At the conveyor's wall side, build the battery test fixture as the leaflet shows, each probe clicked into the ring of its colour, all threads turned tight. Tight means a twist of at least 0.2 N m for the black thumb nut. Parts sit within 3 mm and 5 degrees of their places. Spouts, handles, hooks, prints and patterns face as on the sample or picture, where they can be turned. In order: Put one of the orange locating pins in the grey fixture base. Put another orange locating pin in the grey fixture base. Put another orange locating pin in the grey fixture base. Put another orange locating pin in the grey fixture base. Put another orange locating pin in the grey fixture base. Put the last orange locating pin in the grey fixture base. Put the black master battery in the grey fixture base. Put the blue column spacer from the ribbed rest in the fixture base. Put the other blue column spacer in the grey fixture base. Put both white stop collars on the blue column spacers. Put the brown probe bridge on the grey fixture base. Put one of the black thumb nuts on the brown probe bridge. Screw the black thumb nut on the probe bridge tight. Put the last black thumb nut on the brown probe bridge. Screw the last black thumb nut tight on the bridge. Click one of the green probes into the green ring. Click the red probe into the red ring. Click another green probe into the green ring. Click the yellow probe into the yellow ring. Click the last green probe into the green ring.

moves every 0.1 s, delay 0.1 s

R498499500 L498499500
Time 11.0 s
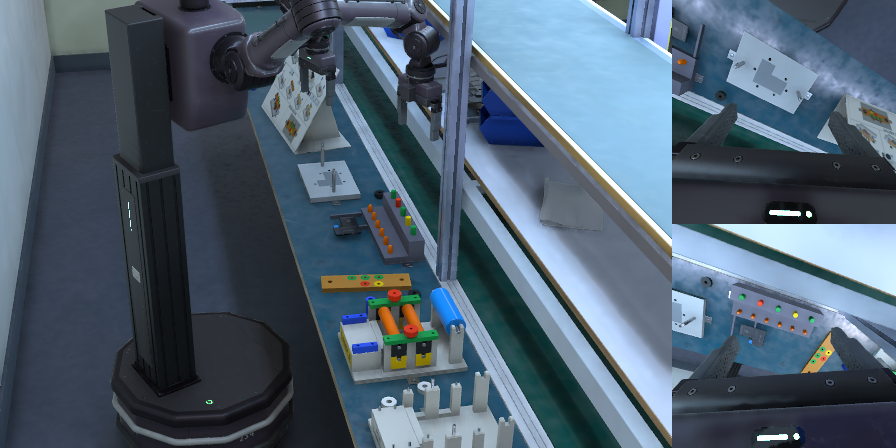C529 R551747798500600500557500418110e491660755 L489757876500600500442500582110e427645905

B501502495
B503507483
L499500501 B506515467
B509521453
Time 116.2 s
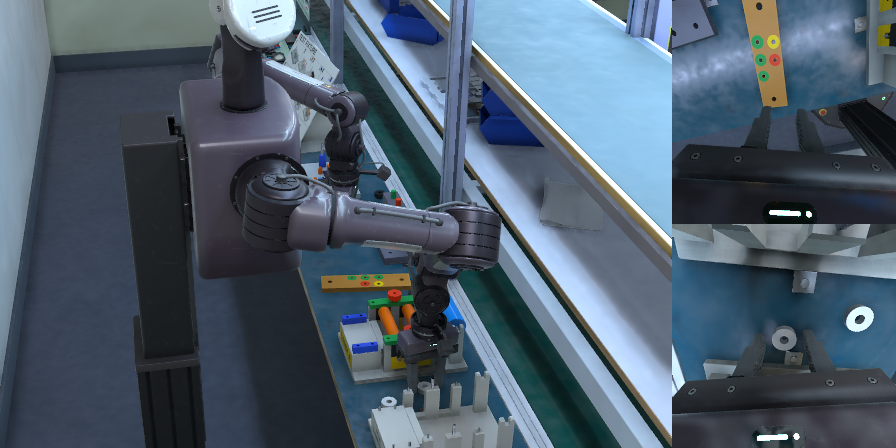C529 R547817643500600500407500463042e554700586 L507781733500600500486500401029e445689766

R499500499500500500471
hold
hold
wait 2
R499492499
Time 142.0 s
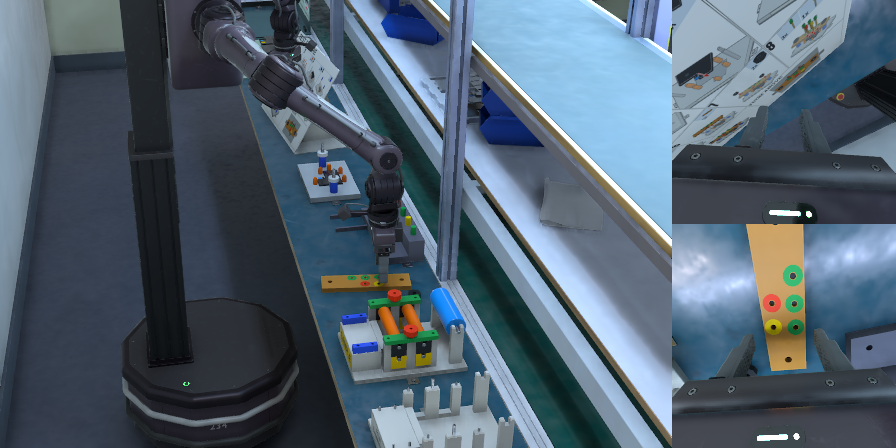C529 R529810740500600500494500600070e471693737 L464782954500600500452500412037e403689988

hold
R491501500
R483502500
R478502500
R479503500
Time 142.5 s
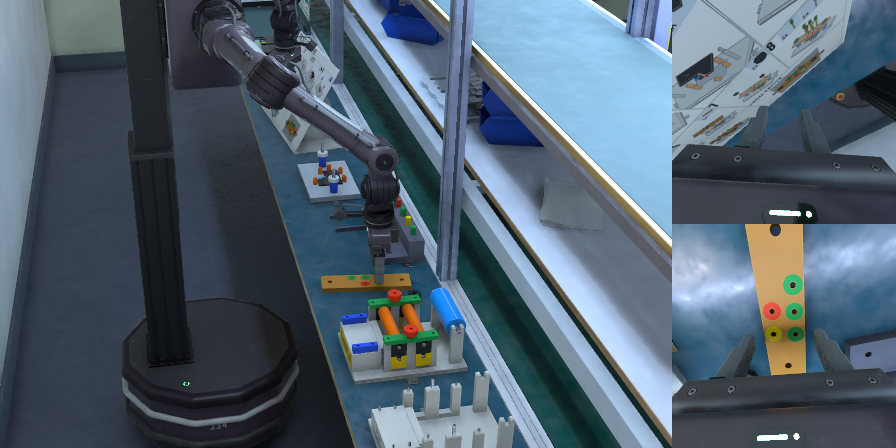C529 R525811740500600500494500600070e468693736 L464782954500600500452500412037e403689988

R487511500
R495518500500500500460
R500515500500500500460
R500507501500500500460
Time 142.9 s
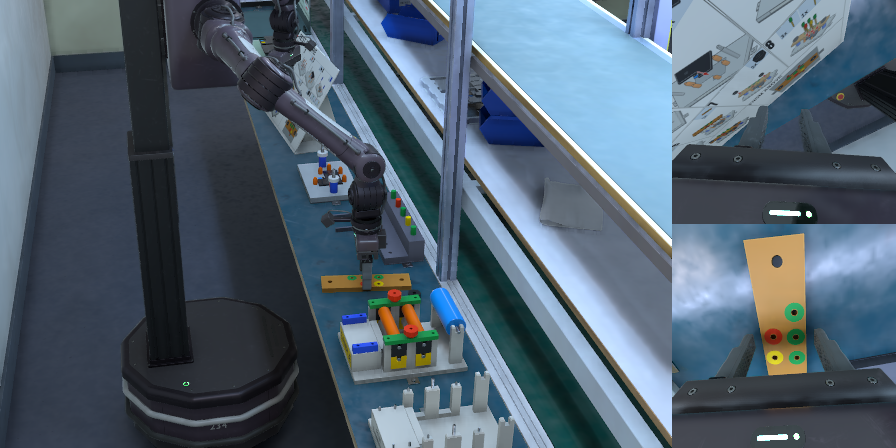C529 R519816740500600500494500600070e466694735 L464782954500600500452500412037e403689988

R499502500500500500460
R498500500500500500460
R498500501500500500490
R498500500500500500490
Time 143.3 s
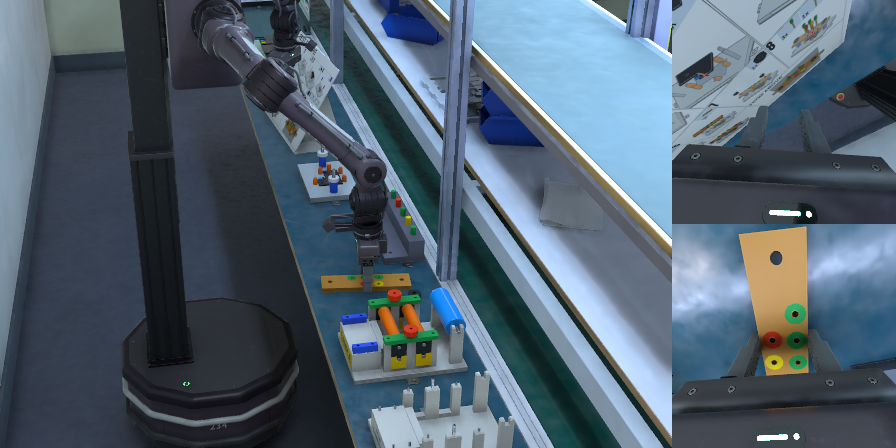C529 R520818740500600500494500600054e468694736 L464782954500600500452500412037e403689988

R498500500500500500490
hold
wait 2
R499486503
R498473508500501500500
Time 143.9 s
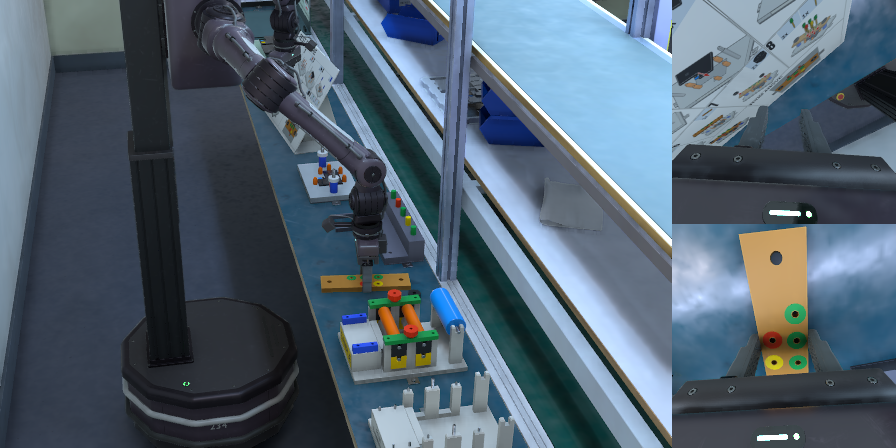C529 R519817740500600500494500600055e468694736 L464782954500600500452500412037e403689988

R496466521500506500500
R491466534500511500500
R490472544500514500500
R489481550500516500500
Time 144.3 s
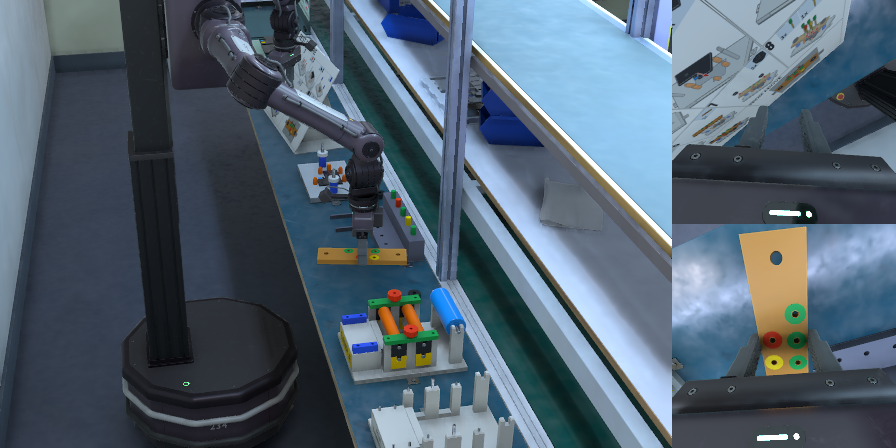C529 R517803751500600500506500600055e460691732 L464782954500600500452500412037e403689988

R489488552500516500500
R489491553500516500500
R488493552501517500500e522499508
R488494552501517500500e525499511
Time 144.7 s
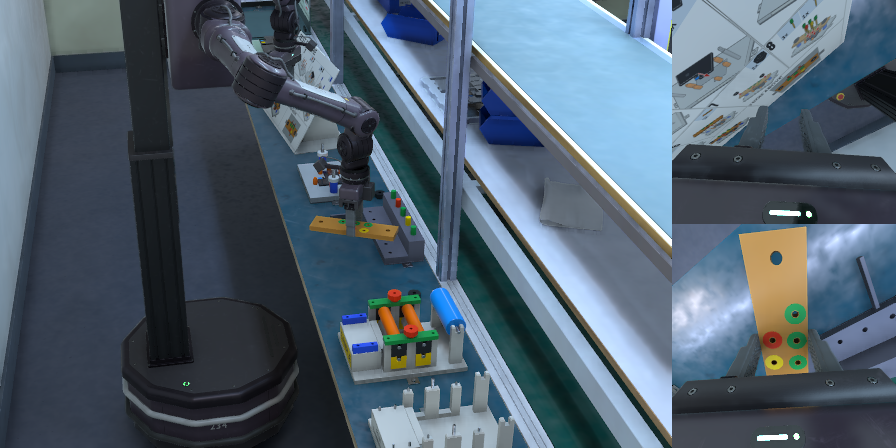C529 R513799774500600500530500595055e463691733 L464782954500600500452500412037e403689988

R488493553500517500500
R487494553500517500500
R488494553500517500500
R488495552500517501500
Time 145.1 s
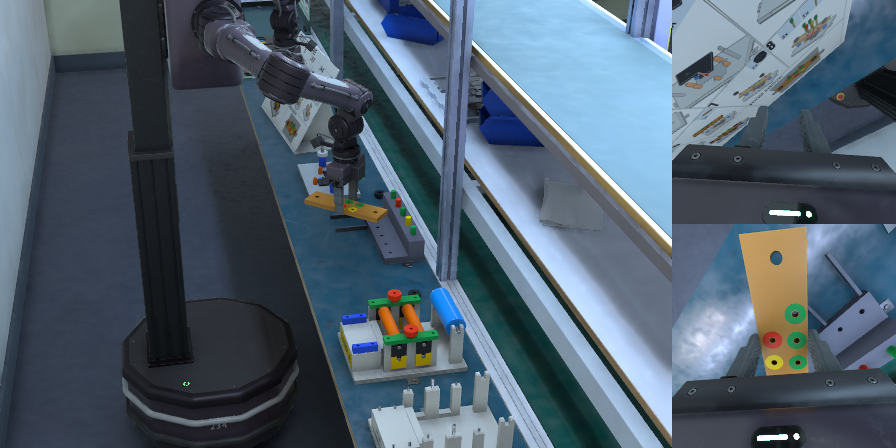C529 R508796798500600500554500584055e475692739 L464782954500600500452500412037e403689988

R488494553501516500500
R488494552501516500500e536504535
R488494552500517500500
R488494552500517500500
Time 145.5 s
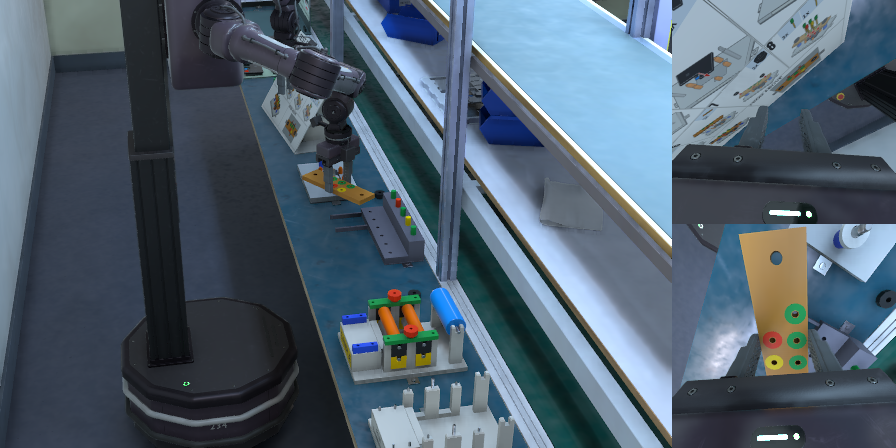C529 R503794821500600500573500569055e491694752 L464782954500600500452500412037e403689988

R488494553500517500500
R488494553501517500500e527502552
R488494552501517500500e524494555
R488494551500517500500e520489559
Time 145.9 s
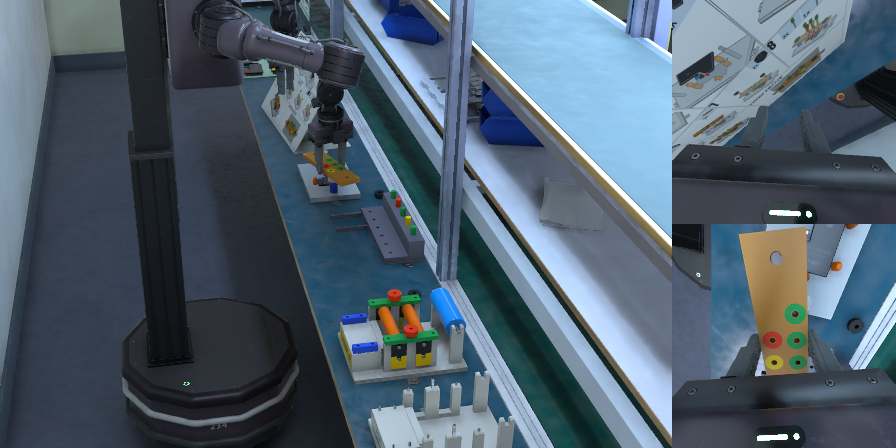C529 R498792845500600500588500548055e504697774 L464782955500600500452500412037e403689988

R488495551500517500500e514494557
R489497549501516500500e507497555
R491503538501513500500e503496545
R494508524501508500500
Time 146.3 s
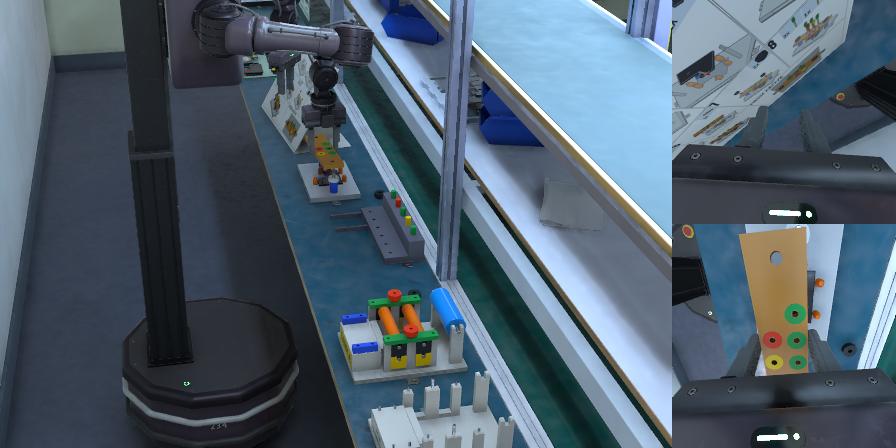C529 R493791867500600500597500525055e511694799 L464782955500600500452500412037e403689988

R497507509
R498502501
hold
hold
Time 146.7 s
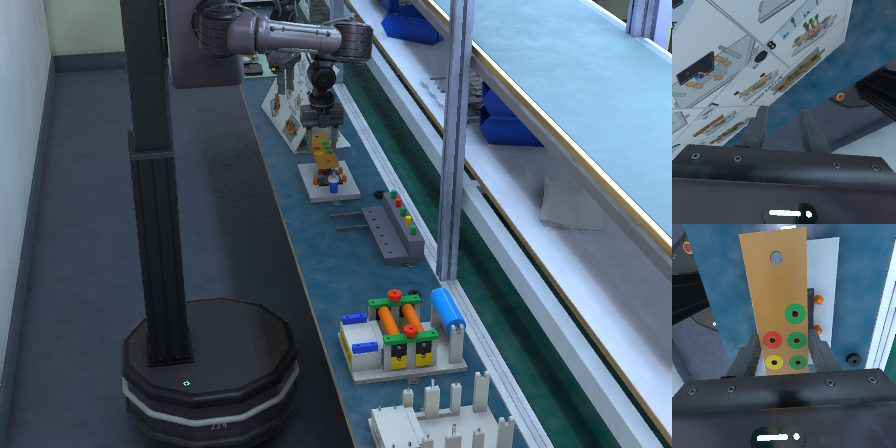C529 R492793871500600500598500520055e511695806 L464782954500600500452500412037e403689988

hold
hold
hold
R500499498
R500499498500501500500
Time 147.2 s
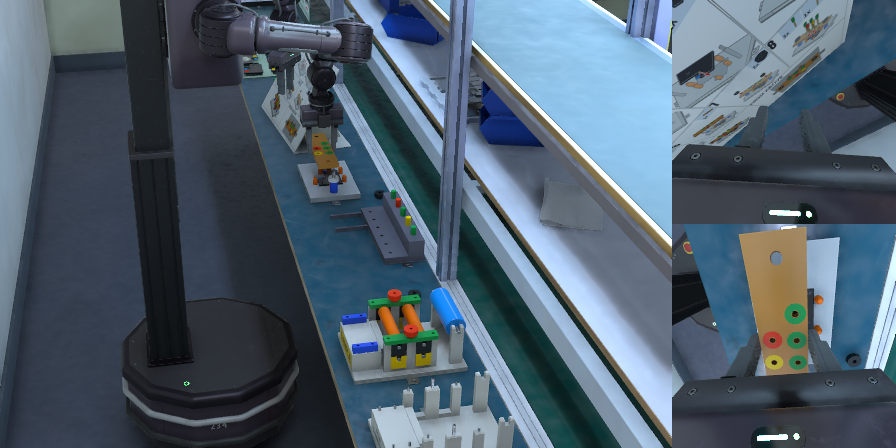C529 R492793871500600500598500521055e511695806 L464782955500600500452500412037e403689988

hold
hold
R507499500
R513500501
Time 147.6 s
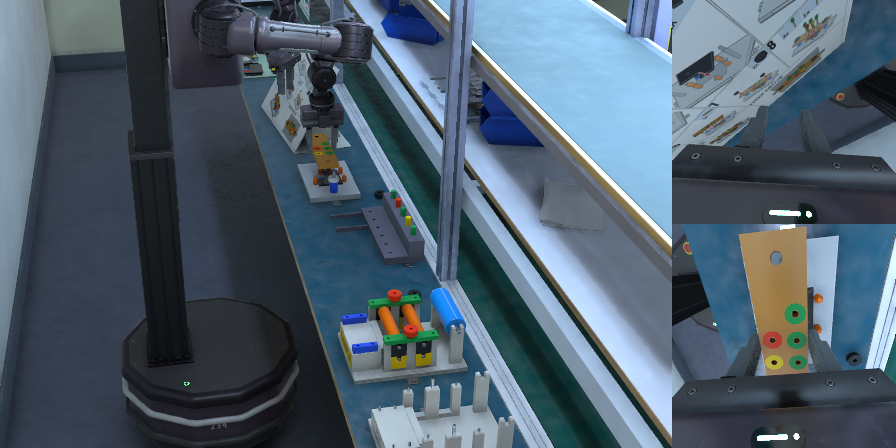C529 R492793871500600500598500520055e511695806 L464782955500600500452500412037e403689988

R510504501
R503508499
R499510499500500499500
R498510499
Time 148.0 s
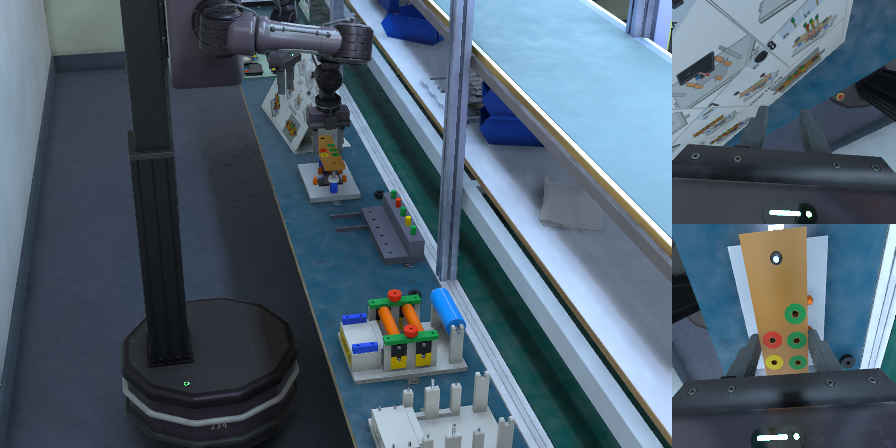C529 R496795871500600500598500520055e511695806 L464782955500600500452500412037e403689988

R499506499
hold
hold
R499499499
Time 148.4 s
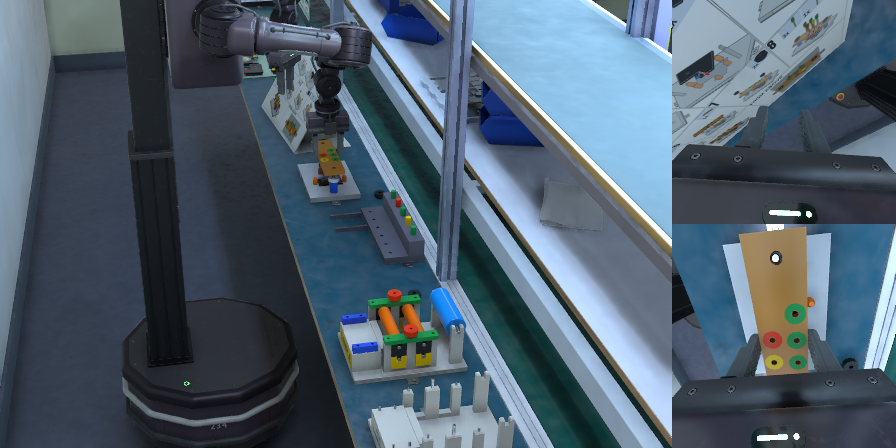C529 R496798872500600500598500520055e510697807 L464782955500600500452500412037e403689988

R499500499
R499507499
R499513499
R499510499500500500500
hold
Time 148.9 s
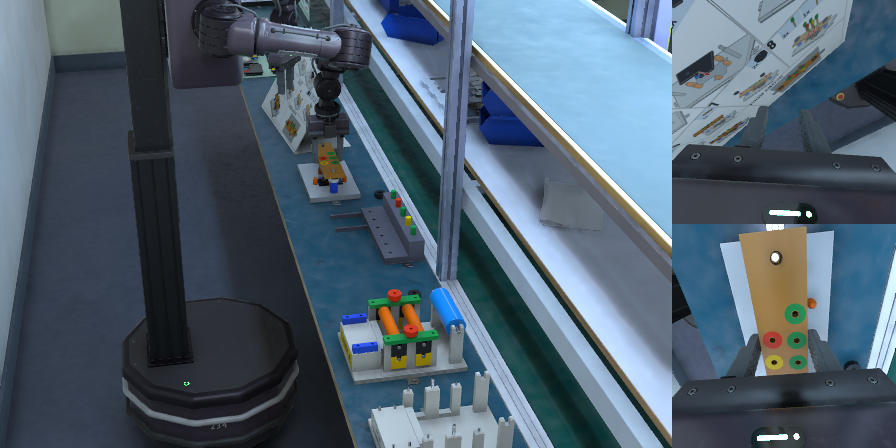C529 R496802872500600500598500520055e510699807 L464782955500600500452500412037e403689988

hold
R500501498500500500510
R500501498500500500508
hold
hold
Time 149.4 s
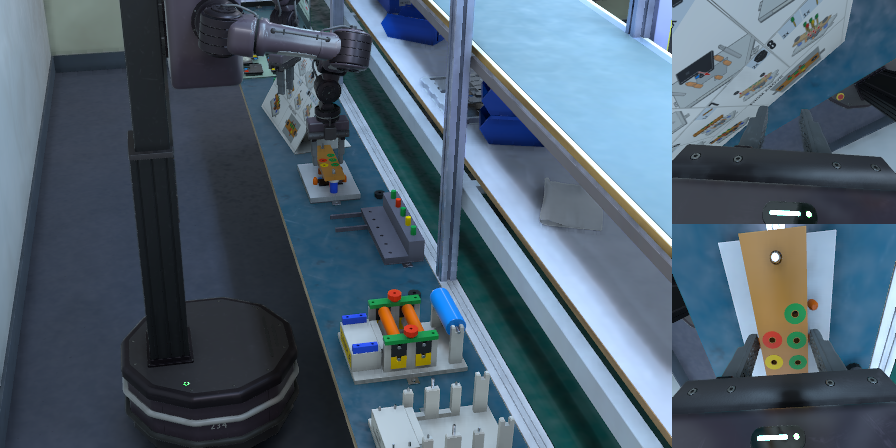C529 R496803871500600500598500520064e510700807 L464782955500600500452500412037e403689988

hold
hold
hold
R499486499
R500474496500500500483e503482495
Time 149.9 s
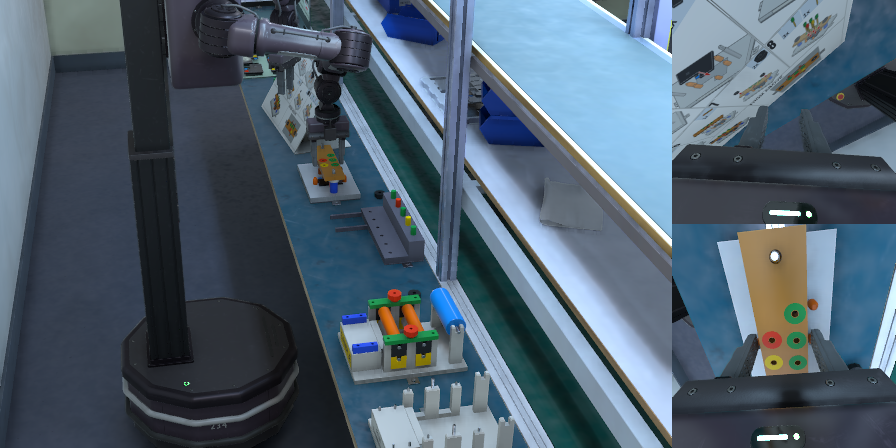C529 R496802871500600500598500520063e510700807 L464782955500600500452500412037e403689988

R506476482500498500500
R511484465500495500500
R514492454500493500500
R516497449500493500500
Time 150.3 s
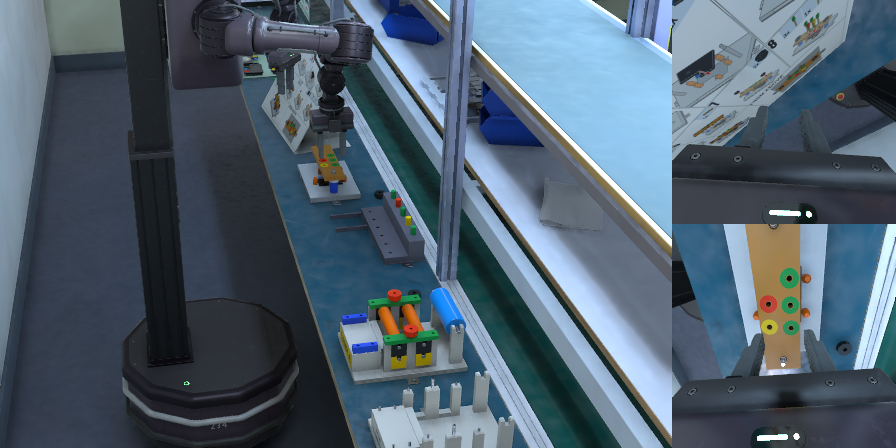C529 R500793861500600500597500525046e511693798 L464782955500600500452499412037e403690988

R517500448500493500500
R517501450500493500500e487490455
R517503449500493500500e485490458
R517504449500493500500
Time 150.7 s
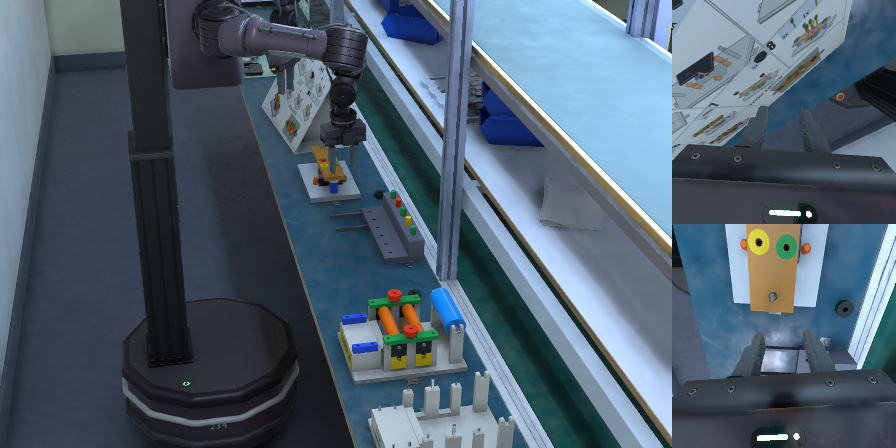C529 R507793839500600500594500535046e506689777 L464782954500600500452500412037e403689988

R516504449500493500500
R517503449500493500500
R517504449500494500500e475503465
R517504449500493500500e474505468
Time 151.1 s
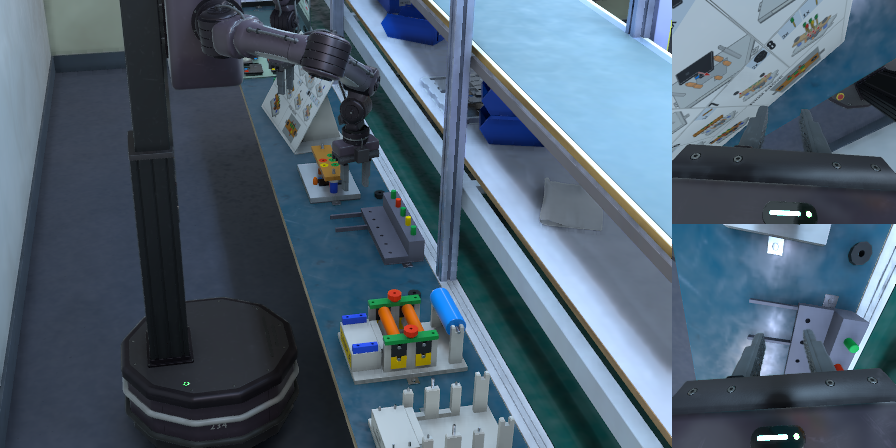C529 R515795817500600500590500545046e496686759 L464782954500600500452500412037e403689988

R517504449499493500500
R516503449499493499500e476505478 Le504500500
R516503450500493499500
R516504449500493500500
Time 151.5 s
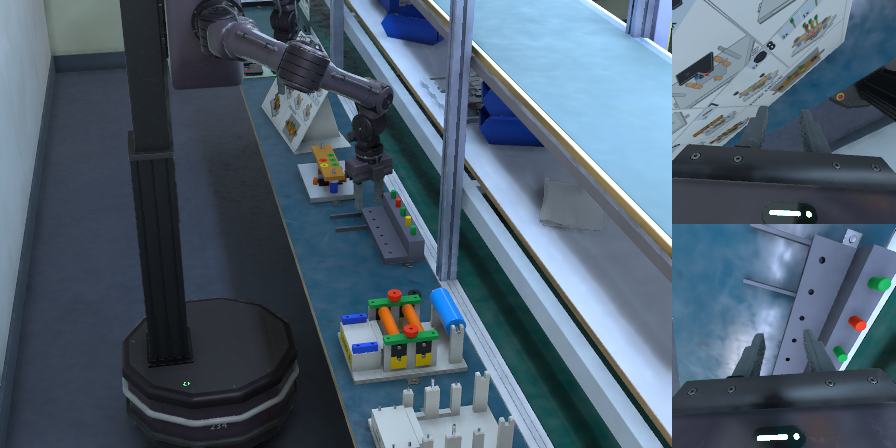C529 R523797794500600500584500554046e485688746 L464782954500600500452500412037e403689988

R518503450500493500500
R517503450500493500500
R516504450500493500500
R516504450499493499500
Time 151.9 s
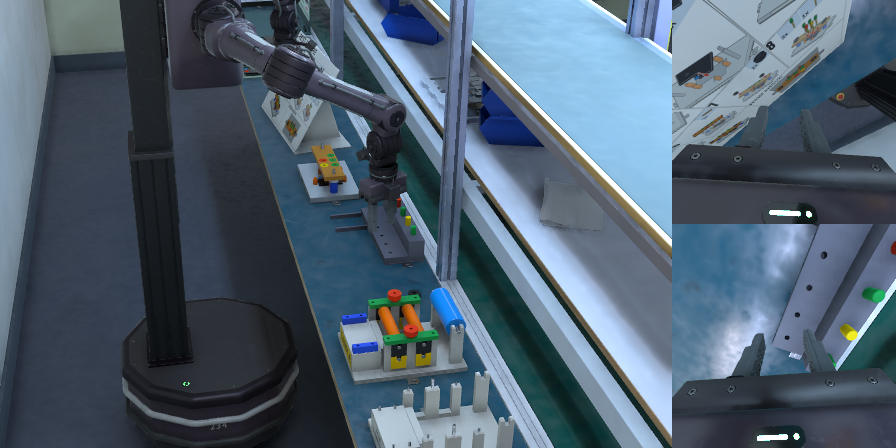C529 R531799772500600500578500562046e477689741 L464782954500600500452500412037e403689988

R517505450499493499500
R517506450500493500500
R516506451500493500500
R516506451500493500500
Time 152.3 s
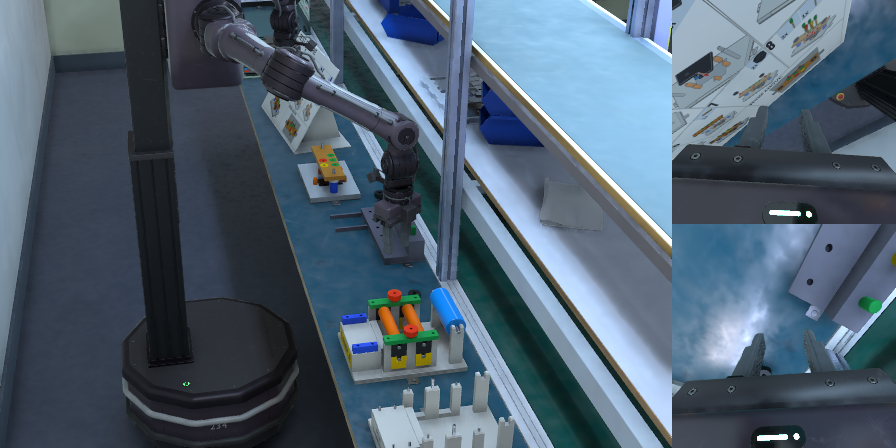C529 R538802750500600500571500570046e477690740 L464782954500600500452500412037e403689988

R516506451499493499500
R516508453499493499500
R512512465500495499500
R507514478500497500500
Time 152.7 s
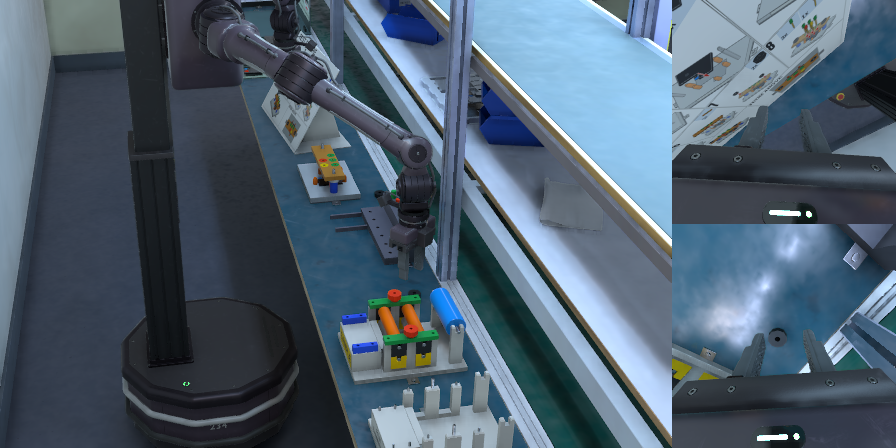C529 R546806729500600500564500577046e483694745 L464782954500600500452500412037e403689988

R503508490499499500500
R500501498
hold
hold
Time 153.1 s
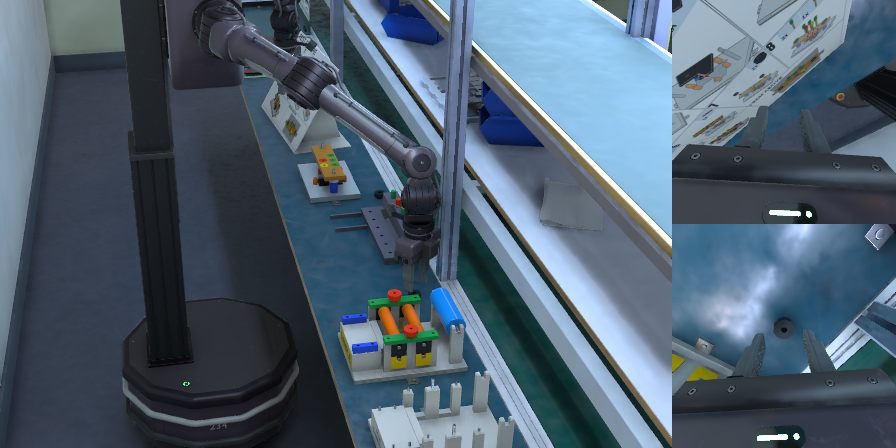C529 R547809725500600500562500578046e487698750 L464782954500600500452500412037e403689988

hold
hold
hold
R498499501
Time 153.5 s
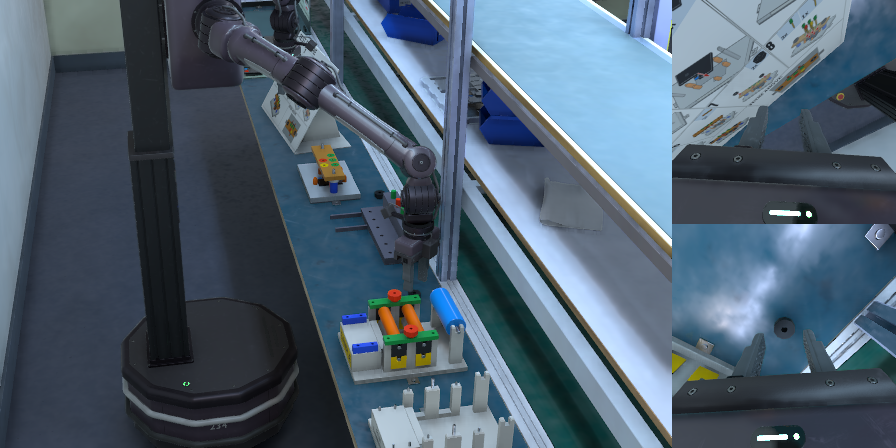C529 R547809725500600500562500578046e487698750 L464782954500600500452500412037e403689988

hold
hold
hold
R499506501
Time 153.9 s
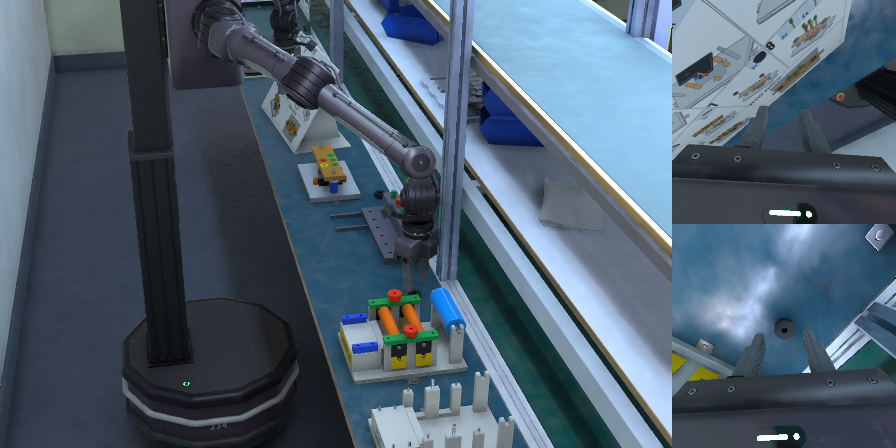C529 R547809725500600500562500578046e487698749 L464782954500600500452500412037e403689988

R498513502
R498516502
R499515501500500500460
R499510500500500499460
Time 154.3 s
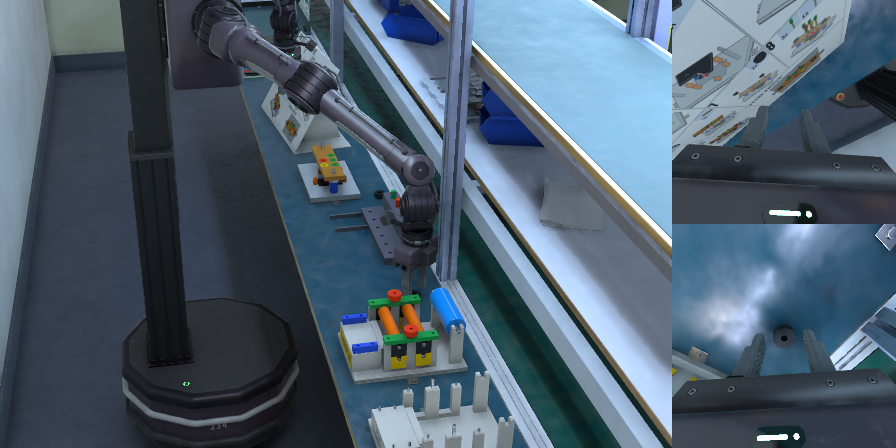C529 R547815726500600500562500578046e488701751 L464782954500600500452500412037e403689988

R499505501500500499460
hold
R499500501500500500466
R499499500
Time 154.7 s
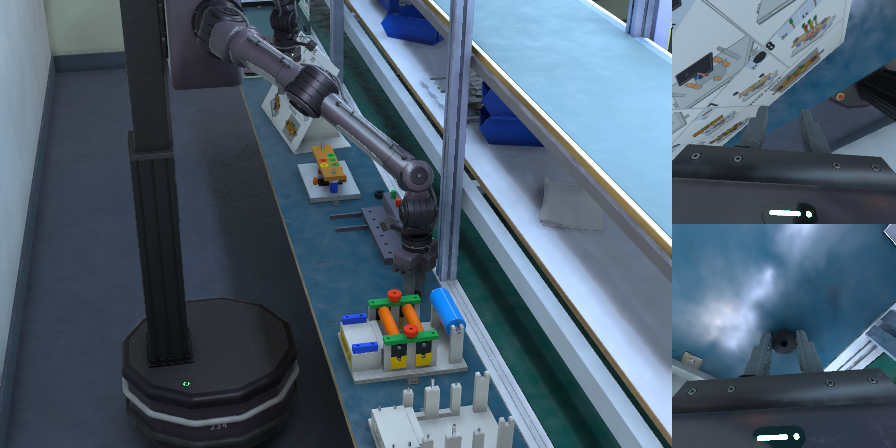C529 R547817726500600500562500578028e489704753 L464782954500600500452500412037e403689988

hold
hold
hold
R495488502
R489477505
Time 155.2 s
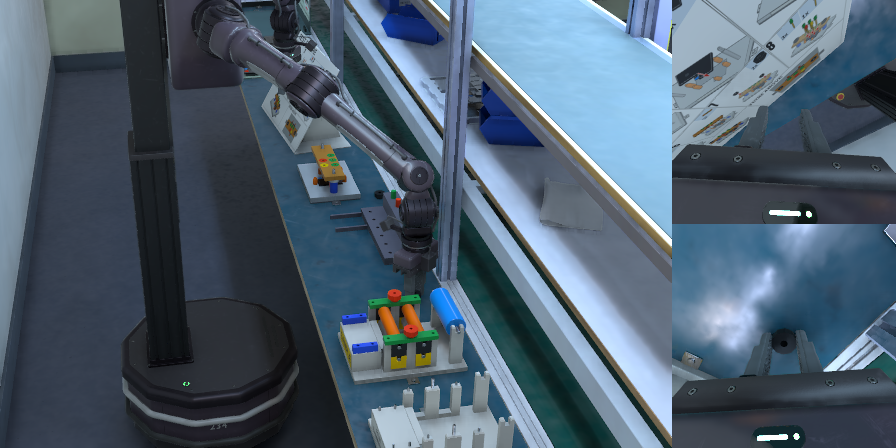C529 R547817726500600500562500578028e489704753 L464782954500600500452500412037e403689988

R476471512e470477469
R464470519e458481464
R461471523e455482470
R461475529500497501500
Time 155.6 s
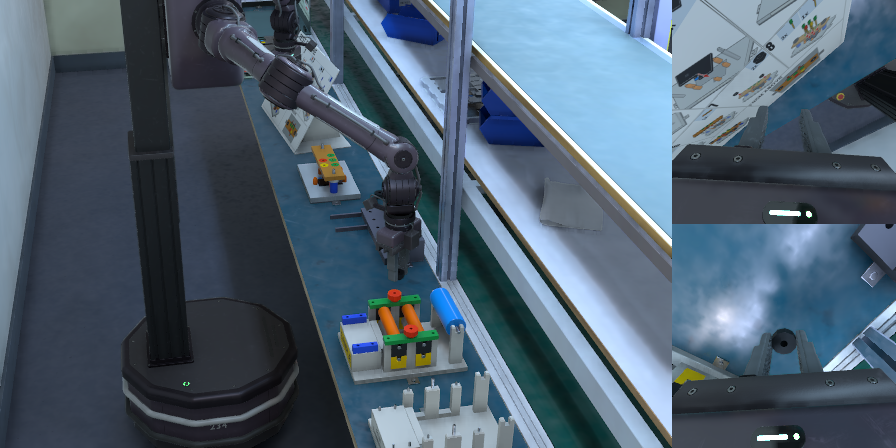C529 R535805731501600500562500578028e475694740 L464782954500600500452500412037e403689988

R468482539500485501500
R477489547501473501500
R483493551501467501500
R486495553500466500500
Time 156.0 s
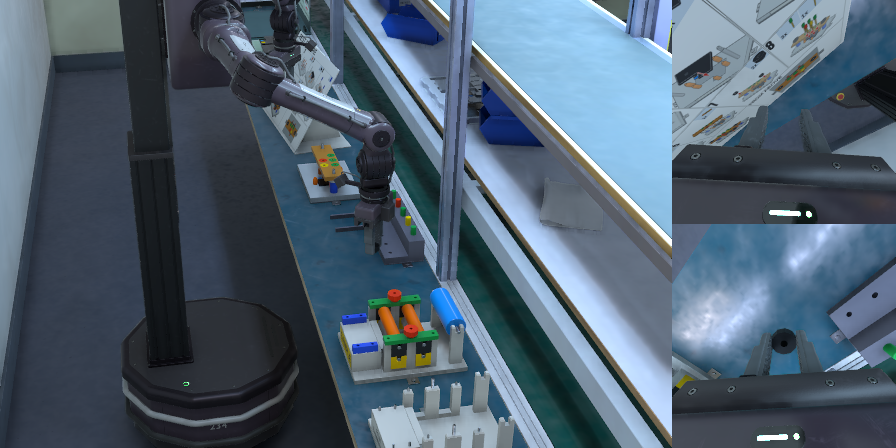C529 R523798749500600500538500592028e462690733 L464782954500600500452500412037e403689988

R487496554500466500500
R487496554500466500500
R488496553501466500500
R488496552501467500500
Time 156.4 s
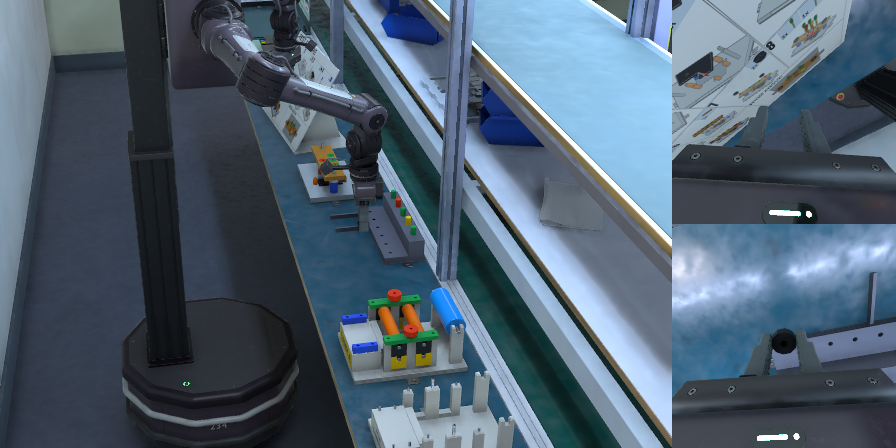C529 R518796773500600499486501599028e465691734 L464782954500600500452500412037e403689988

R487496552500467501500e528501514
R487496553500466500500e532498518
R489496553500466500500
R488496552500466500500
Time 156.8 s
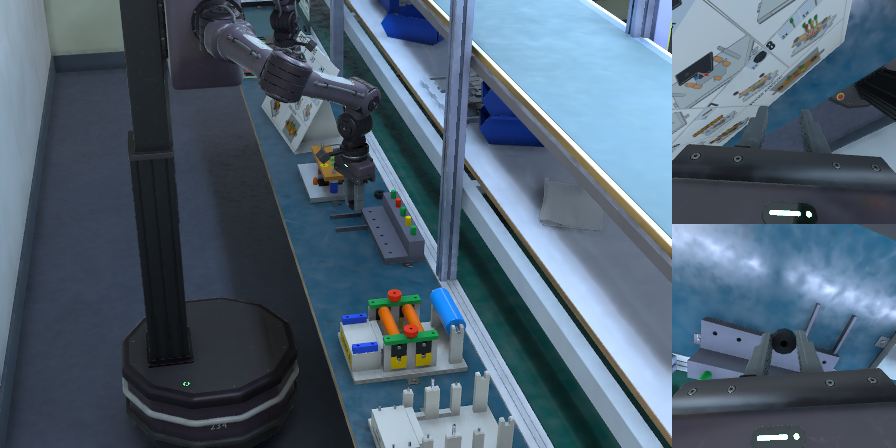C529 R513795796500600500439501579028e475691740 L464782954500600500452500412037e403689988

R487496552500466500500
R487496553501467500500
R488496553501467501500e536499540
R488496552500466501500e536495546
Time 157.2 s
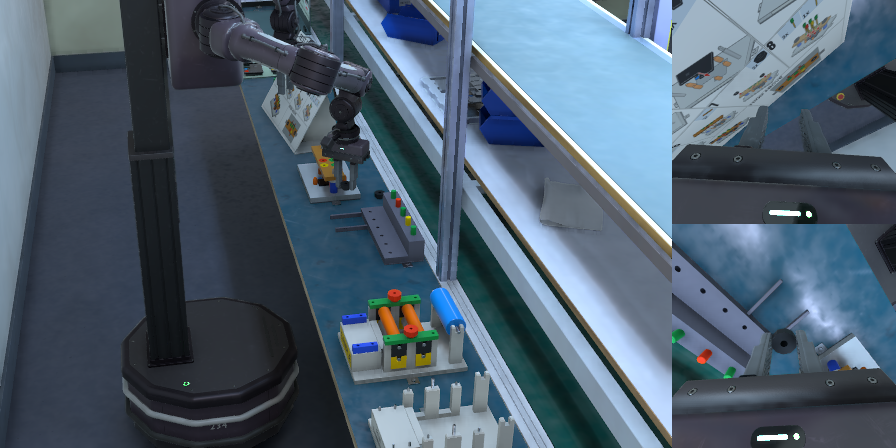C529 R508793819500600500408500538028e491692752 L464782954500600500452500412037e403689988

R488496551500466500500e531497549
R487496552500467500500e527499550
R488496552501467500500e522498553
R488496552501466500500e517500554
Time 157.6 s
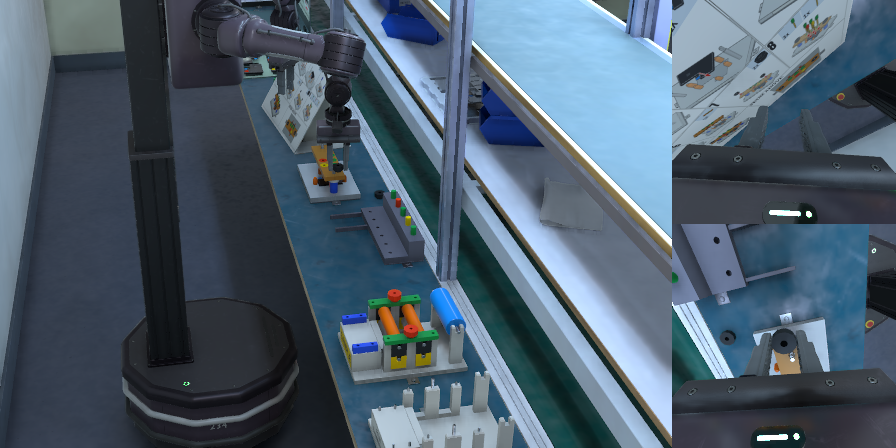C529 R502792843500600499401500487028e505691774 L464782955500600500452500412037e403689988

R488495552501466500500e512500555
R488496551500467500500e508499557
R488496552501467500500e504495555
R488496550501467500500e499497553
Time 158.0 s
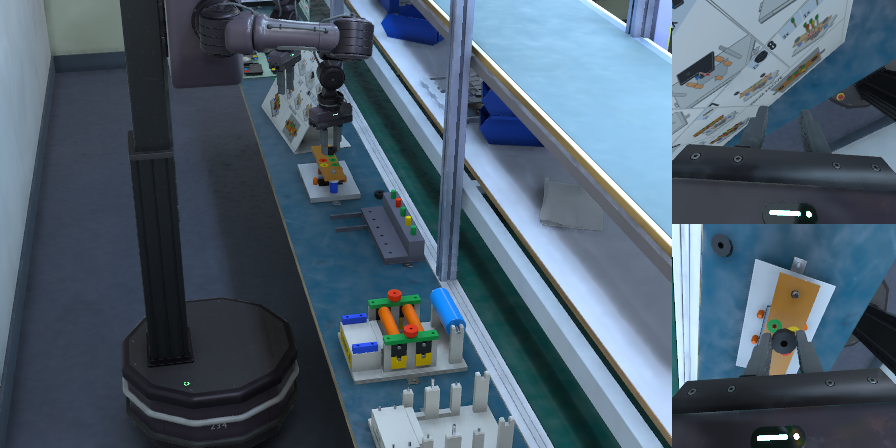C529 R498790866500600499420499439028e511690798 L464782955500600500452500412037e403689988

R490497540501473500500
R493498529501480500500
R494500524500482500500
R494500524500483499500
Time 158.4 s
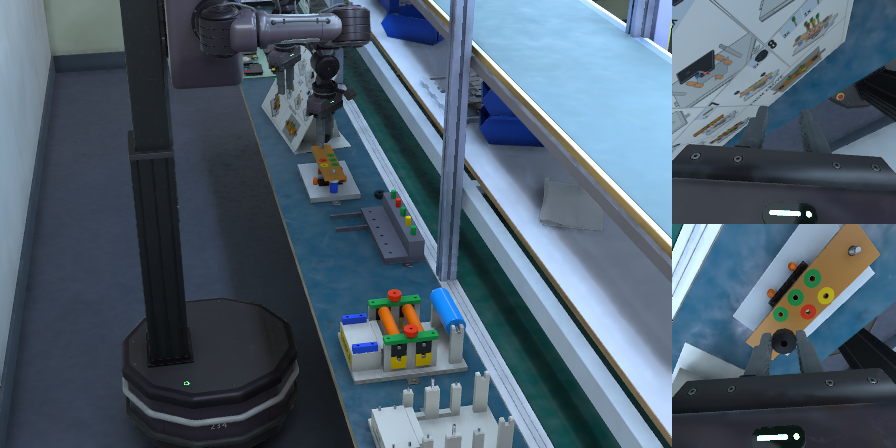C529 R494789883500600500449500414028e510689817 L464782955500600500452500412037e403689988

R494505522500486499500
R495510518501489500500
R497508510501493500500
hold
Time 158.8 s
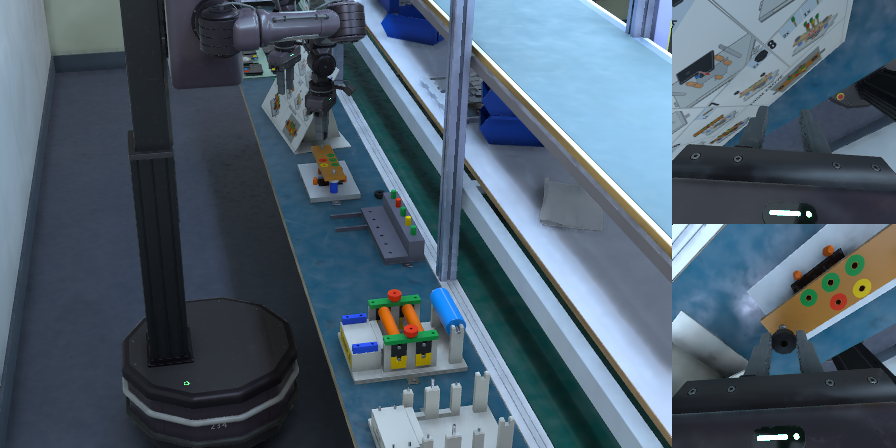C529 R492792892500600500468500405028e507689828 L464782955500600500452500412037e403689988

hold
hold
hold
hold
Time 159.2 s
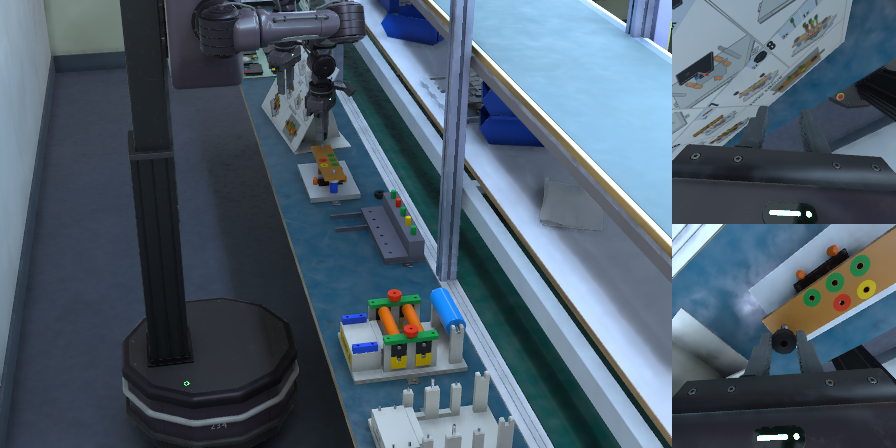C529 R492793893500600500469500405028e507690828 L464782954500600500452500412037e403689988

hold
R500500498
hold
hold
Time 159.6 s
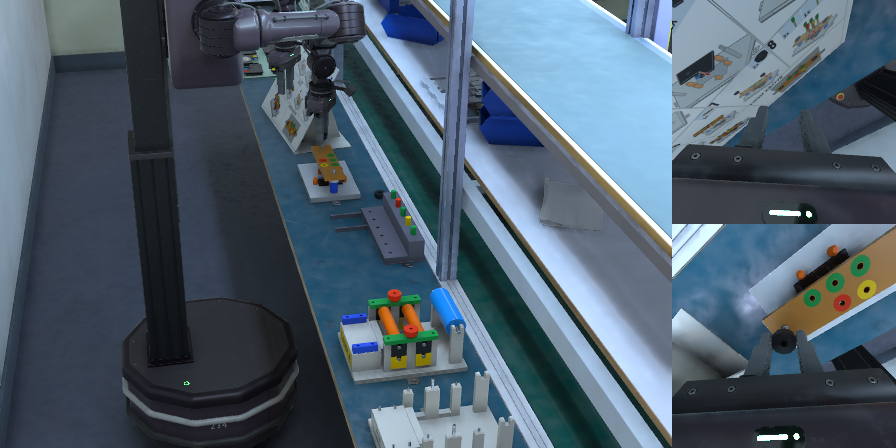C529 R492793892500600500468500405028e507690828 L464782955500600500452500412037e403689988

R499499498
hold
R499500499
R499503499
R499505499
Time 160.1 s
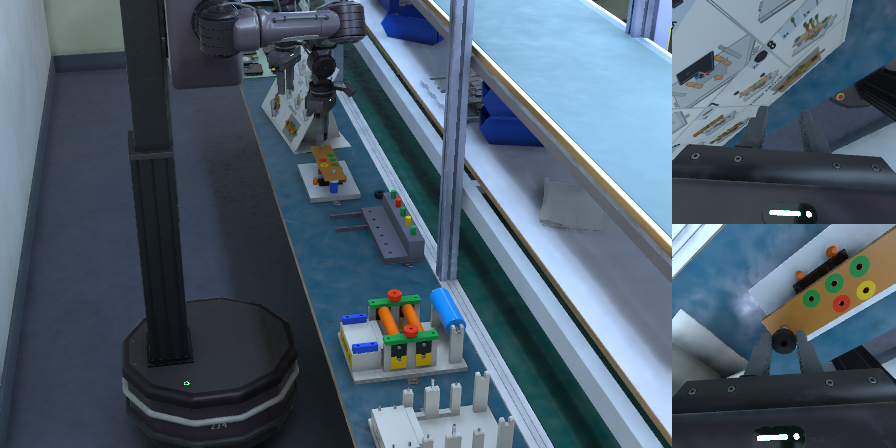C529 R492793892500600500468500405028e507690828 L464782955500600500452500412037e403689988

R499507499
R500508499
R500509499
R499507499
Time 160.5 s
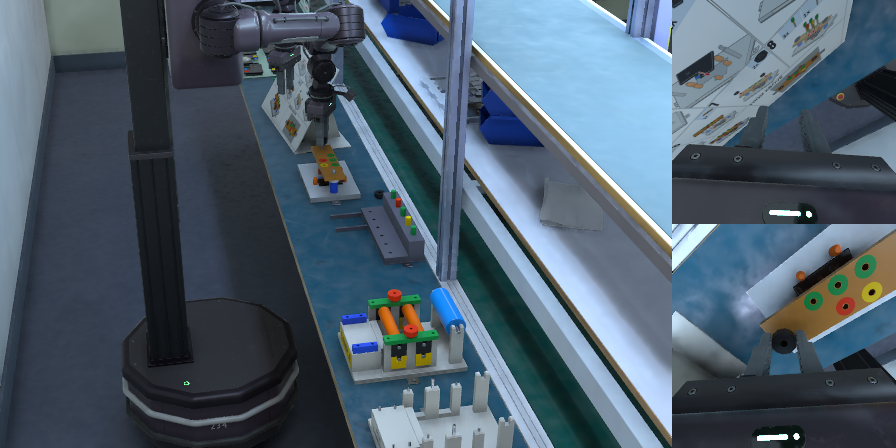C529 R492797892500600500468500405028e506692829 L464782955500600500452500412037e403689988

R499503498
R499500499500500500500
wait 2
R499500499500522500500
R499500499500543500500
